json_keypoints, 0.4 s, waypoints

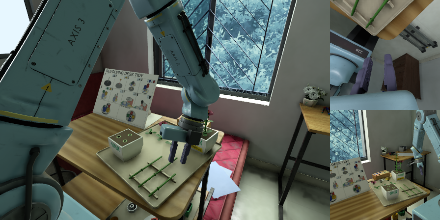R 392 -110 917, -36 7 -93, 64 -70 -30, 25. Camera 42 -266 1232, 79 47 -40, 52 -86 0
{"arm": {"points": [434.6, -118.1, 1029.0, 377.2, -94.1, 924.0, 406.2, -125.8, 910.5]}}

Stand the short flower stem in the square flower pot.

{"arm": {"points": [443.3, -88.8, 977.4, 387.4, -56.9, 873.7, 392.2, -101.3, 867.3]}}
